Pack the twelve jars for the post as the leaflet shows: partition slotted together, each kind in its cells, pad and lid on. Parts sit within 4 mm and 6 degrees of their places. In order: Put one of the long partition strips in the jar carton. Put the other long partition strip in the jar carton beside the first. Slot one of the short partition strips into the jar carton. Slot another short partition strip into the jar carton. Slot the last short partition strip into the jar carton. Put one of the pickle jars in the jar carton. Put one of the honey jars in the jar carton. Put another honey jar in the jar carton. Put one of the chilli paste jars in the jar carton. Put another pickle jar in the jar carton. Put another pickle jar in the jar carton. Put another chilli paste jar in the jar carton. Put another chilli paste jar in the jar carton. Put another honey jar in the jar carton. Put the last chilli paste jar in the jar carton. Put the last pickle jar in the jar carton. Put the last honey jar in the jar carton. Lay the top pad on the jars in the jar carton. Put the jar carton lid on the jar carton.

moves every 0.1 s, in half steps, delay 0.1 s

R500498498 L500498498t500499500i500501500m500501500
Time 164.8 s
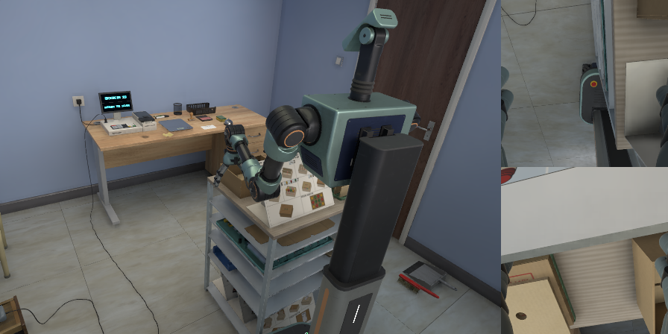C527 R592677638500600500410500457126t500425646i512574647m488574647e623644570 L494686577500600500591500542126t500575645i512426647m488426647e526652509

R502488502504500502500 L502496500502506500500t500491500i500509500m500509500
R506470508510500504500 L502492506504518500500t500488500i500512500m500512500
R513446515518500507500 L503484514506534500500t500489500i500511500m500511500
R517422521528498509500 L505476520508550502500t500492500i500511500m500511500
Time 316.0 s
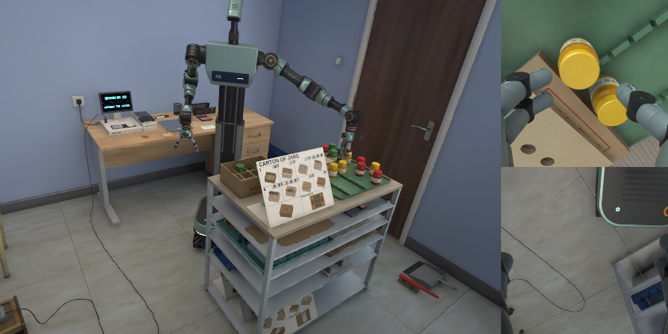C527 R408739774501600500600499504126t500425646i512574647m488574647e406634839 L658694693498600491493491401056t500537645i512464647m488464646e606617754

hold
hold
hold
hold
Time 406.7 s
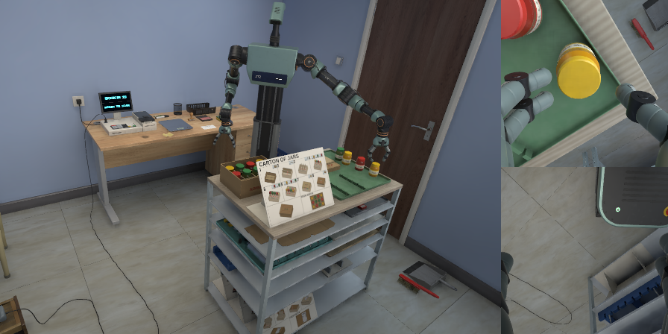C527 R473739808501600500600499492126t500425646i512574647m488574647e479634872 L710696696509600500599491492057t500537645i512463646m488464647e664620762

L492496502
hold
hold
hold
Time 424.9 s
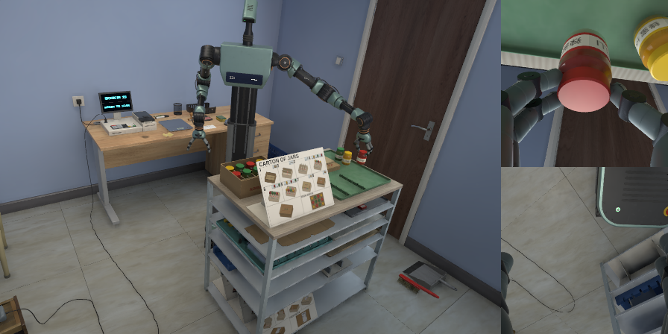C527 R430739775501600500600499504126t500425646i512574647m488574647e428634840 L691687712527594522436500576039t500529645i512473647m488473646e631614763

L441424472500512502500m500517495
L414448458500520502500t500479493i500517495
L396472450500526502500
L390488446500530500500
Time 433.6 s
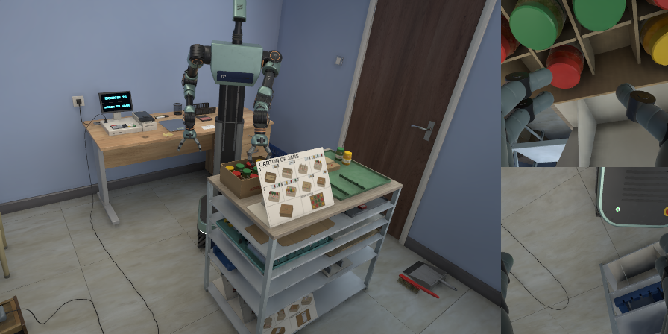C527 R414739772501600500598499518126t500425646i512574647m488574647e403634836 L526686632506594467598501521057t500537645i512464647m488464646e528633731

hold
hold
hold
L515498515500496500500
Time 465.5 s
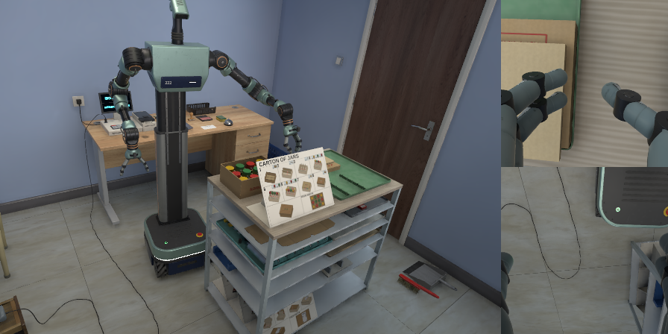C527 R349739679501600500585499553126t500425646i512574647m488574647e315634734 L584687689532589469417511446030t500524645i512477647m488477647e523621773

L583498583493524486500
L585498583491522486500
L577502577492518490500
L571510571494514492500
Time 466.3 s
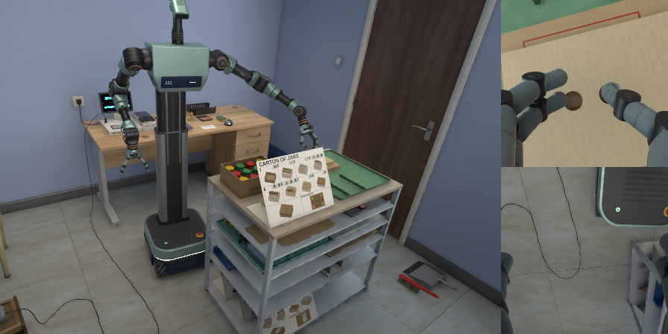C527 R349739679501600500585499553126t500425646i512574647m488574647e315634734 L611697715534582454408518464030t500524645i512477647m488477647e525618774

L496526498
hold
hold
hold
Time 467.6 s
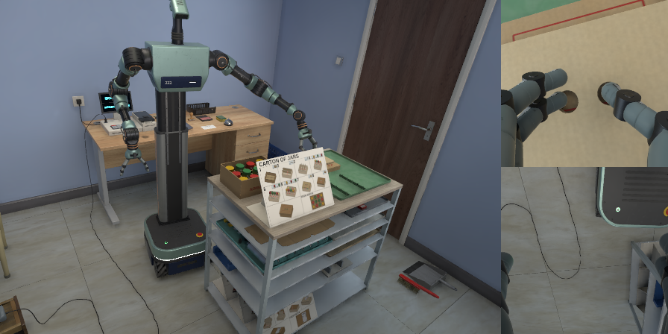C527 R349739679501600500585499553126t500425646i512574647m488574647e315634734 L610702714535582455409519464030t500524645i512477647m488477647e523622771

L498536498
L498534500
L498530500
L498522500t500496500i500504500m500505500
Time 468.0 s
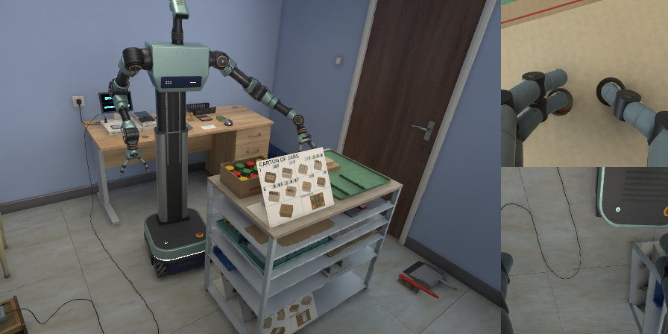C527 R349739679501600500585499553126t500425646i512574647m488574647e315634734 L610710714535582454409519464030t500524645i512477647m488477647e522628764

Lt500495500i500505500
Li500505500m500505500
Lt500495500i500505500m500501500
L500504500t500495500i500505500
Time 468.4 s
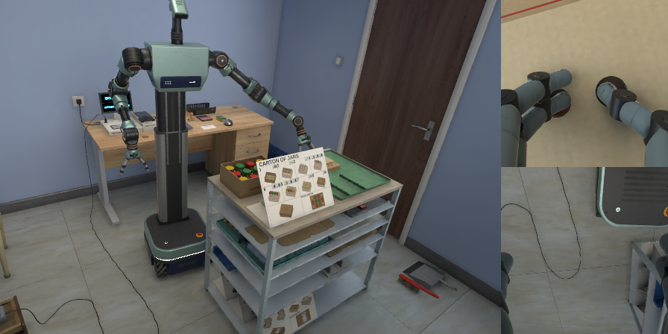C527 R349739679501600500585499553126t500425646i512574647m488574647e315634734 L610711714535582454409519464021t500519645i512482647m488481647e522628763

Lt500498500i500501500m500501500
Lt500492497i500506498m500509497
Lt500483492i500512495m500517494
L500500502t500480490i500515493m500519492
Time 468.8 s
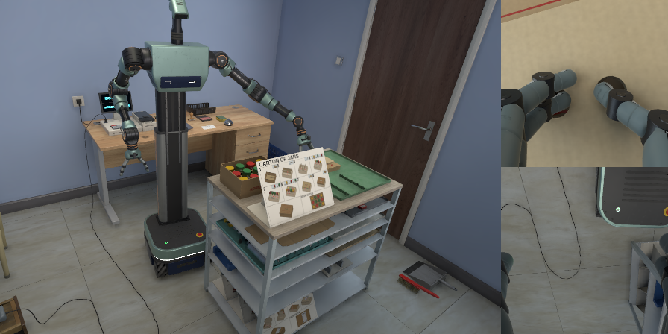C527 R349739679501600500585499553126t500425646i512574647m488574647e315634734 L610711714535582454409519464014t500516644i512489645m488481646e522628763

L500486502t500484493i500509496m500517494
L500466502t500486494i500503499
L498440500t500490496i500498502m500517495
L490420494t500496499i500494503m500514496
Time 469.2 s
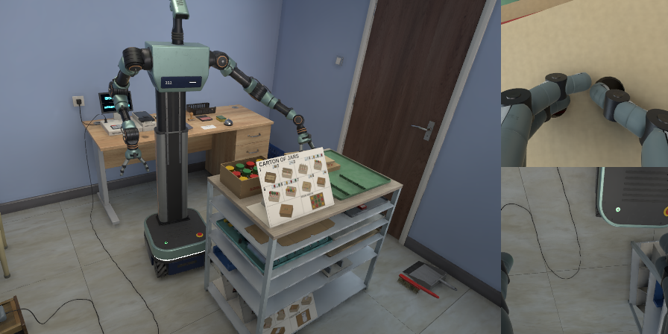C527 R349739679501600500585499553126t500425646i512574647m488574647e315634734 L611705714535582455409519464008t500513644i512497642m488480647e523624769

L469414477t500499500i500492503m500512496
L446424458
L422448437t500496499m500510497
L409472426t500493497i500500501
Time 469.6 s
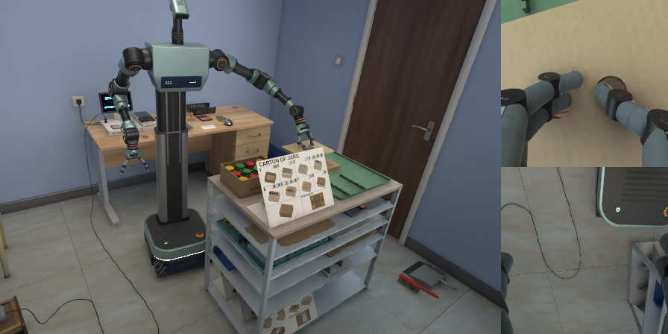C527 R349739679501600500585499553126t500425646i512574647m488574647e315634734 L600690706535582455409520464014t500517645i512490644m488482647e527607781

L405486422498502502500
L407494422t500494498i500500501m500508498
L405498424t500495499i500499500
L405496424t500496499
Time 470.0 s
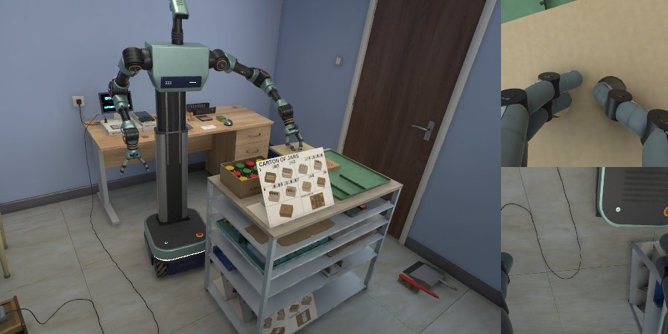C527 R349739679501600500585499553126t500425646i512574647m488574647e315634734 L580688689534582454408519464014t500516645i512490645m488481647e524612781

L403496422
L405496424m500508497
L405498424500502500500i500499500
L407498424
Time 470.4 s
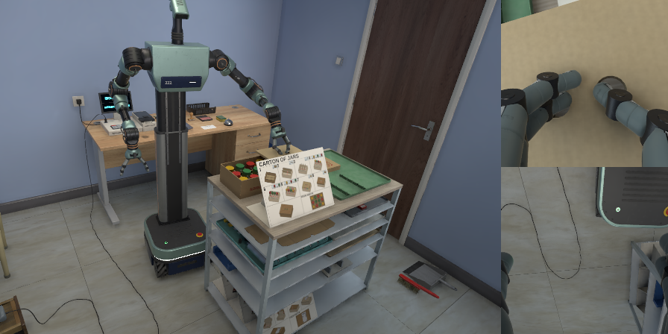C527 R349739679501600500585499553126t500425646i512574647m488574647e315634734 L559688672534582454408519465014t500517645i512489645m488482647e512635774

L405498422
L407498424
L405498424
L405498422
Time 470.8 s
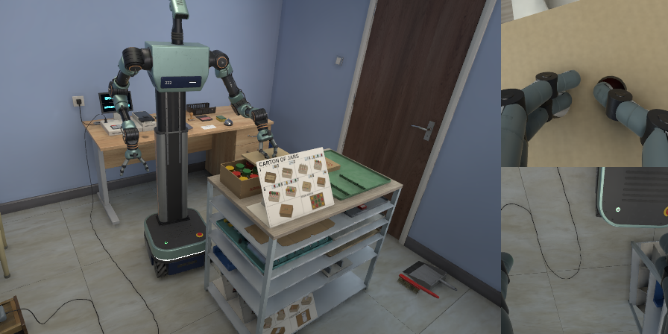C527 R349739679501600500585499553126t500425646i512574647m488574647e315634734 L539688656534582454408519465015t500517645i512488645m488482647e490654755

L409498426
L419498435
L438500451
L459500468
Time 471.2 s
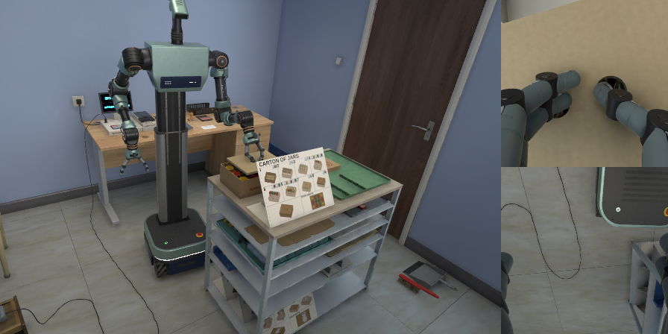C527 R349739679501600500585499553126t500425646i512574647m488574647e315634734 L521688641534582454408519465015t500517645i512488645m488482647e467660737

L481498487
L494498498
hold
hold
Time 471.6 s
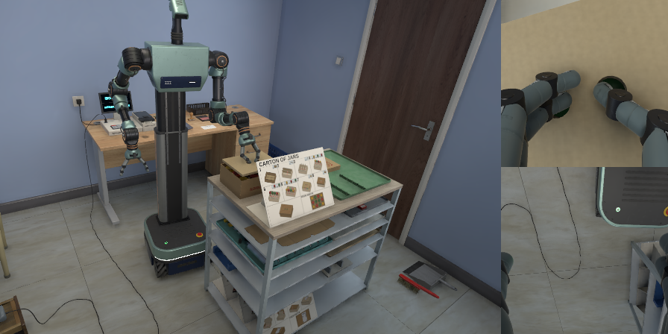C527 R349739679501600500585499553126t500425646i512574647m488574647e315634734 L519688639534582454408519465015t500517645i512488645m488482647e464660734

hold
hold
L502500504
hold
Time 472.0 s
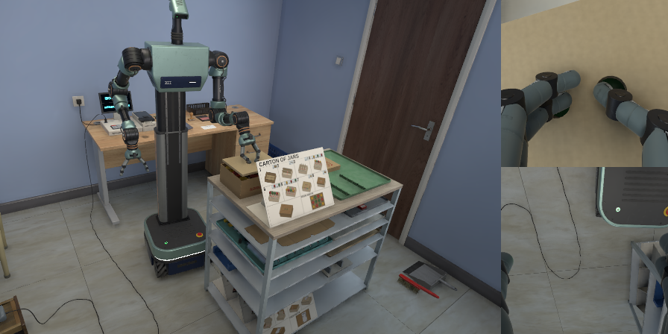C527 R349739679501600500585499553126t500425646i512574647m488574647e315634734 L519688639534582454408519465015t500517645i512488645m488482647e464660734

hold
hold
L500512502500502500500
L502524500
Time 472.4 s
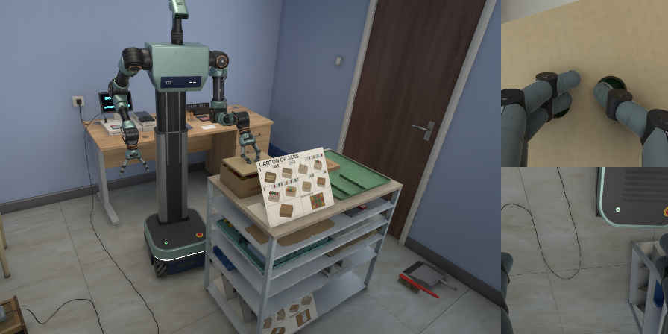C527 R349739679501600500585499553126t500425646i512574647m488574647e315634734 L519689639534582454408519466015t500517645i512488645m488482647e464660735

L502526500500502500500
L500522502
L498522502
L498518502
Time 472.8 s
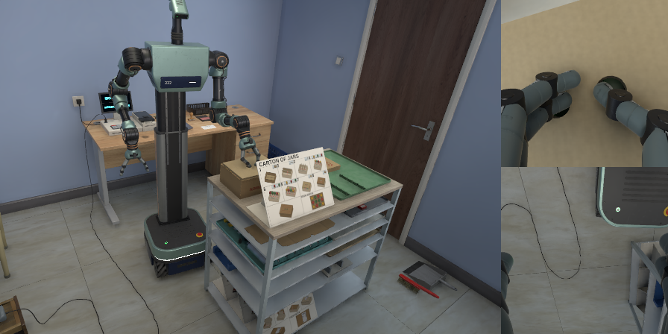C527 R349739679501600500585499553126t500425646i512574647m488574647e315634734 L520695639533582453408519467015t500517645i512488645m488482647e464660736

L498510502
hold
L500500500
hold
Lt500497499m500506498
L500498502t500499500m500502500
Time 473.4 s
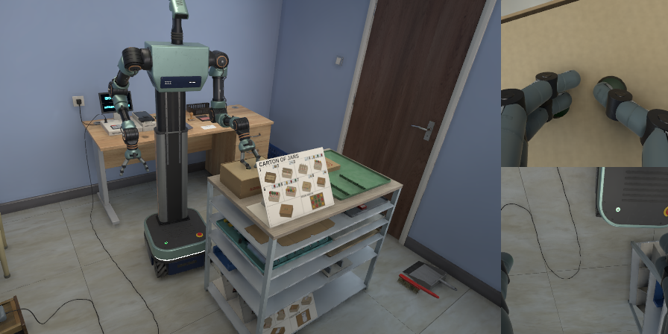C527 R349739679501600500585499553126t500425646i512574647m488574647e315634734 L519696639533582453408519466016t500517645i512488645m488481647e464660736

Lt500501500i500499500m500499500
L500496502t500502500i500498500m500498500
Lt500504500i500496500m500497500
L500494500t500504500i500495500m500496500
L500492500i500494501
L500480500t500510500i500486501m500490499
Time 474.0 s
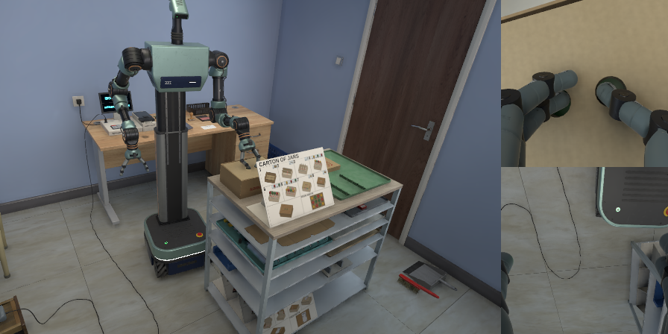C527 R349739679501600500585499553126t500425646i512574647m488574647e315634734 L519695639533582453408519467023t500521646i512484645m488477647e464660736

L502468502t500518500i500479501m500483499
L510458510500496500500t500525500i500473501m500477500
L523456523502490500500t500527500i500471501m500474500
L546468546504478504500t500523500i500474500m500477500
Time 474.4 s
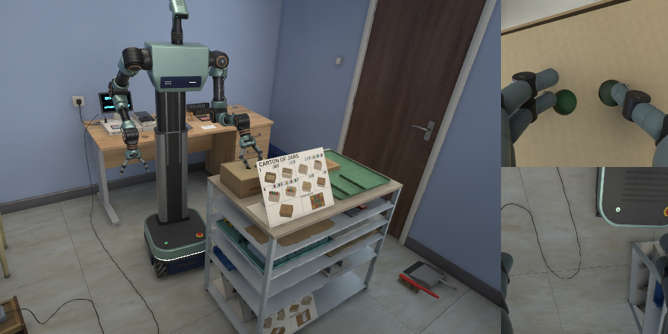C527 R349739679501600500585499553126t500425646i512574647m488574647e315634734 L521689641534582454408519465065t500542646i512461647m488459647e467660736

L569484567504468506500t500516499m500485499
L579496577504458508500i500492499
L585498581506448510500
L587498582506440512500t500501500
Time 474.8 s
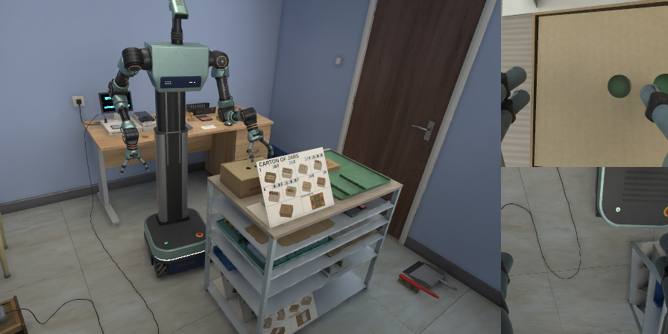C527 R349739679501600500585499553126t500425646i512574647m488574647e315634734 L536686656541585467420515442104t500561645i512440647m488440647e484657746

L585498580504436512500
L585498580504432512500
L585498580501430514500
L587496580499430514500
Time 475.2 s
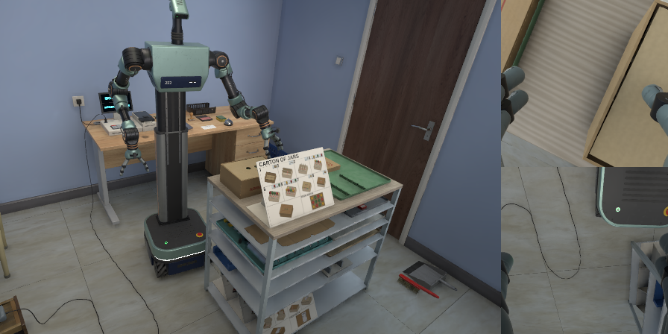C527 R349739679501600500585499553126t500425646i512574647m488574647e315634734 L555686673543590490456511411105t500562645i512440647m488440647e503648752

L585498580497432514500
L585496580493432514500
L585496581494432512500
L587496584494436510500
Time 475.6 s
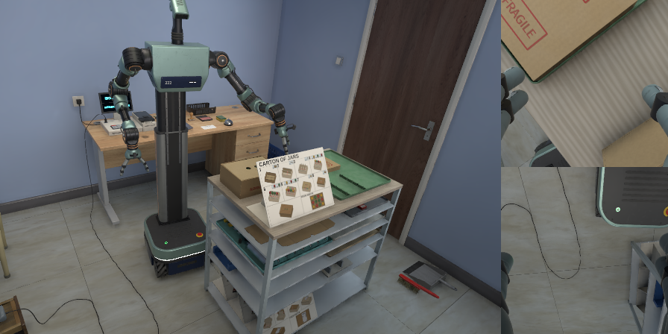C527 R349739679501600500585499553126t500425646i512574647m488574647e315634734 L574686691533594507505506400105t500562645i512440647m488440647e517636757

L585498581492442508500
L581498579492448506500
L579504577492456504500
L565520567494468504500
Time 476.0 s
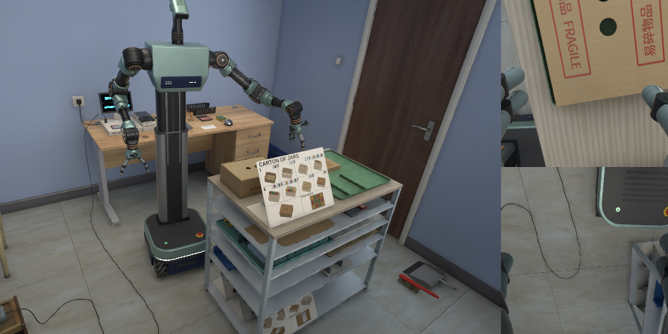C527 R349739679501600500585499553126t500425646i512574647m488574647e315634734 L592686709522596514546502411105t500562645i512440647m488440647e525626759

L546540546496480502500
L521562521498490500500
L506576506
L498568500
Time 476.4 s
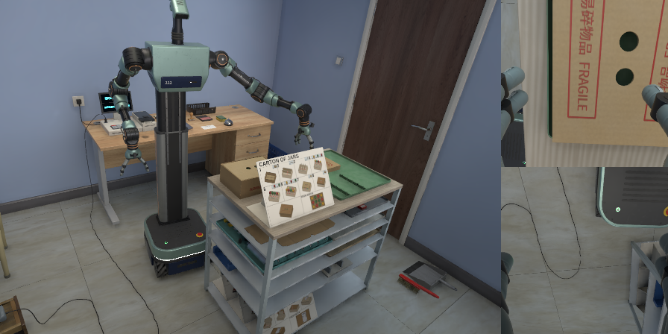C527 R349739679501600500585499553126t500425646i512574647m488574647e315634734 L601697718518597513558500419105t500562645i512440647m488440647e525628752

L496548498
L496522498
hold
hold
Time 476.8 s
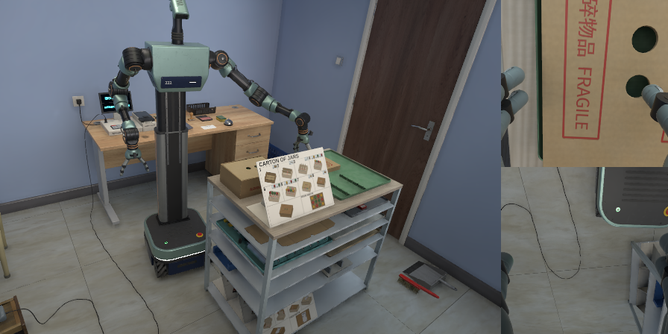C527 R349739679501600500585499553126t500425646i512574647m488574647e315634734 L601706718519597514558500418105t500562645i512440647m488440647e523630749

hold
hold
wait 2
L496496500
hold
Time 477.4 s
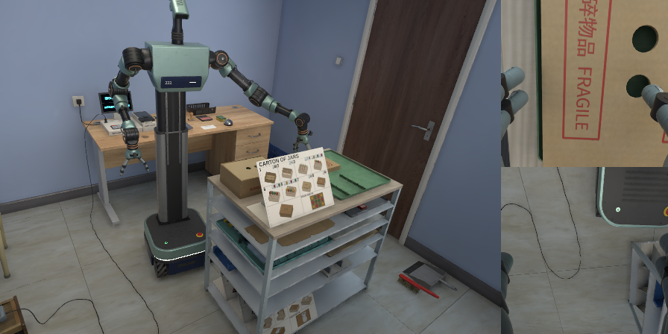C527 R349739679501600500585499553126t500425646i512574647m488574647e315634734 L601706718519597514557500418105t500562645i512440647m488440647e523630749

hold
hold
L498512500500500498500
L498526502
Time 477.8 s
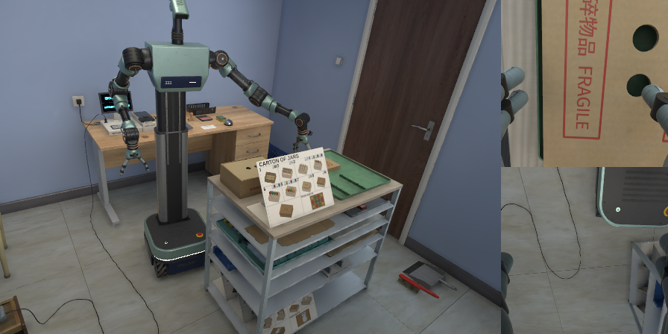C527 R349739679501600500585499553126t500425646i512574647m488574647e315634734 L601707718520597514557500418105t500562645i512440647m488440647e523630749

L496532502
L498530500t500497500i500503500m500503500
L498526498t500495501m500503501
L498518500502500498500t500496500i500503500m500503500
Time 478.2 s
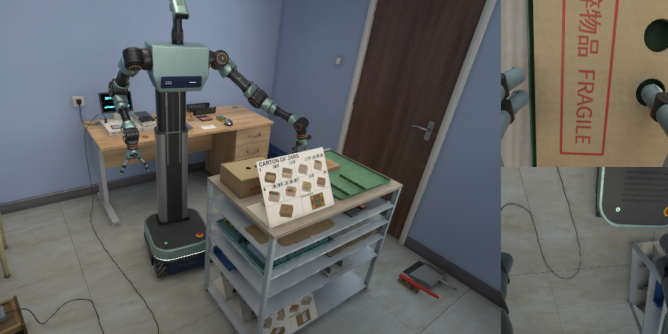C527 R349739679501600500585499553126t500425646i512574647m488574647e315634734 L601714718520597514557500418101t500559646i512442647m488442647e522632744

L498510500t500490500i500510500m500510500
L498502502500500500500t500499500i500503500m500502500
Lt500494501i500506501m500506501
Lt500489501i500509501m500509501
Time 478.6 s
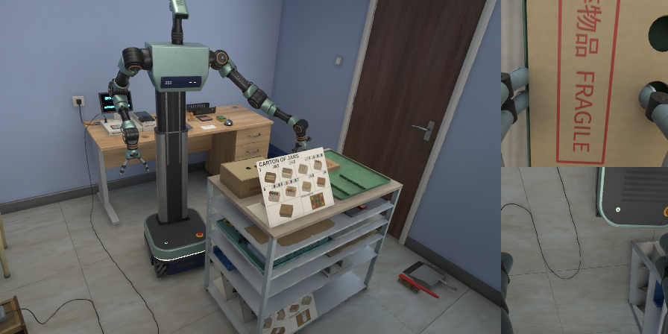C527 R349739679501600500585499553126t500425646i512574647m488574647e315634734 L601716718520597515557501418094t500556646i512445647m488445647e522632743

Lt500486501i500511501m500511501
L498496500t500484499i500514500m500514500
L498484500
L500466498i500515500m500514500
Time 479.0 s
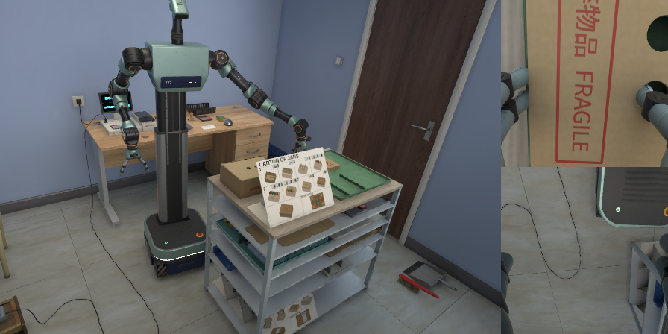C527 R349739679501600500585499553126t500425646i512574647m488574647e315634734 L600715718520597515557501418089t500553646i512447647m488446647e522632744

L500440500
L496418500500502500500t500485500
L486406489500512500500
L477404475500526500500
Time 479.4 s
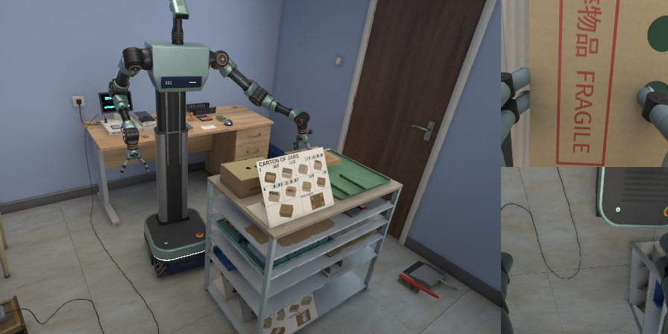C527 R349739679501600500585499553126t500425646i512574647m488574647e315634734 L600699717521597514554500416089t500554646i512447647m488447646e524628754

L467426463500546500500
L462452456500564500500
L462474456500572502500
L464484456498574502500
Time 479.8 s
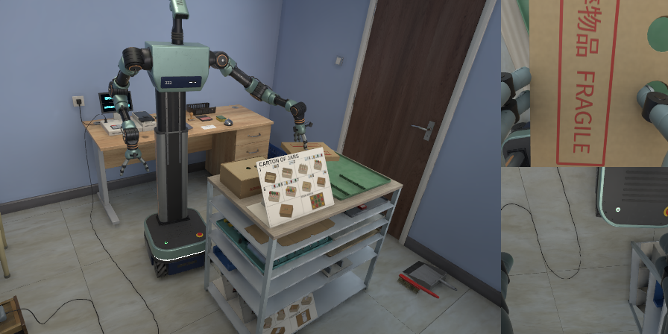C527 R349739679501600500585499553126t500425646i512574647m488574647e315634734 L593688708525597504513501401089t500554646i512448647m488447646e525624763

L468490461498572500500
L469492465500574500500
L471494467500572500500
L471496465498572502500
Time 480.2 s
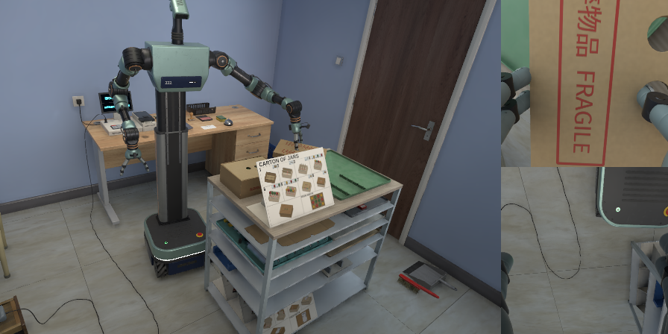C527 R349739679501600500585499553126t500425646i512574647m488574647e315634734 L587686699523597491459501409089t500554646i512448647m488447646e524623767

L473498467498572502500
L473498467498574500500
L473498469500572500500
L475496469500572500500
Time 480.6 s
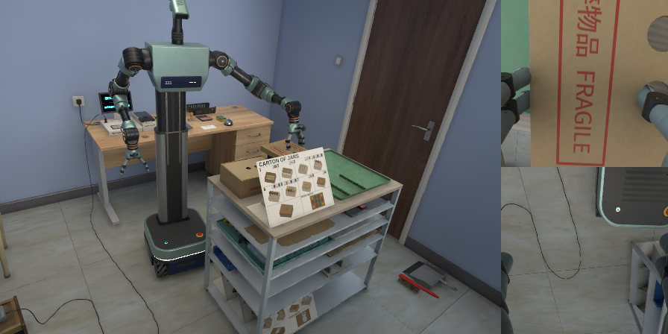C527 R349739679501600500585499553126t500425646i512574647m488574647e315634734 L581687692514597480417500443089t500554646i512448647m488447646e524624766

L473496467500574500500
L473498465498574500500
L473498465498574500500
L473498467500572500500
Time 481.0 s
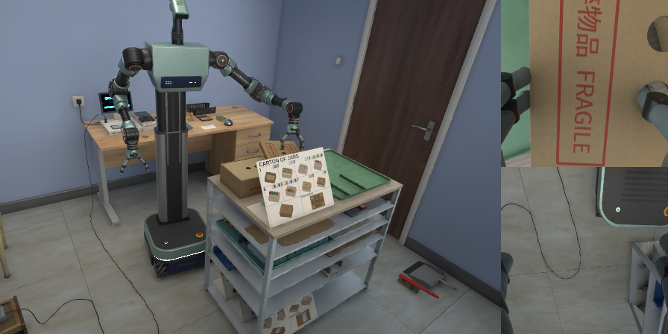C527 R349739679501600500585499553126t500425646i512574647m488574647e315634734 L575687684501597475400500496089t500554646i512448647m488447646e523628759

L471496463500572500500
L472496461500572500500
L468498457500574500500
L464498454500574500500
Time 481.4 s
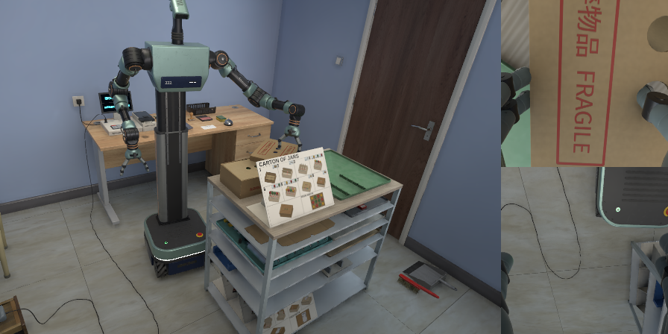C527 R349739679501600500585499553126t500425646i512574647m488574647e315634734 L569687676487597478413499549089t500554646i512448647m488447646e522632746

L460496448500572498500
L454496440500564498500
L441496424500538500500
L428496409500514500500
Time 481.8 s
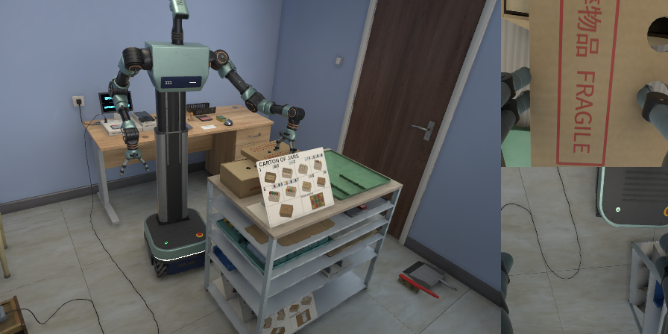C527 R349739679501600500585499553126t500425646i512574647m488574647e315634734 L559687662479597486443500582089t500554646i512448647m488447646e517635729

L422498405
L422496403
L428496409
L435498419500500500500
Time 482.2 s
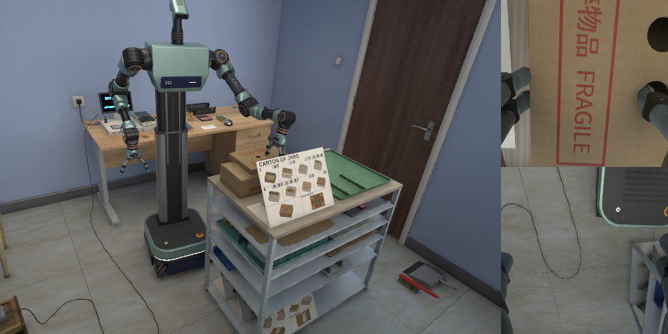C527 R349739679501600500585499553126t500425646i512574647m488574647e315634734 L542686641479597486444500583089t500554646i512448647m488447646e507638712

L448498438
L466496459
L483496481
hold
